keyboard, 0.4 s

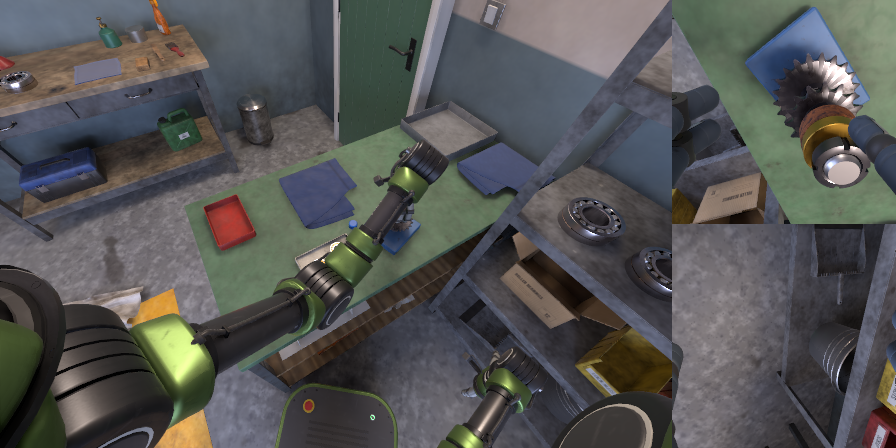R 432 919 119, 32 91 28, 69 -42 58, 126, tips 0 -75 146, 12 74 147, -12 74 147. L 181 617 516, 0 100 0, -8 0 100, 81, tips 0 50 145, 12 -48 147, -12 -48 147. Base. Camera 1642, 0 81 59, 100 0 0

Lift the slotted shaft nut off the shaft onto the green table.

R> d1 f1 L> d27 r2 w42 x1 thumb 0 1 0
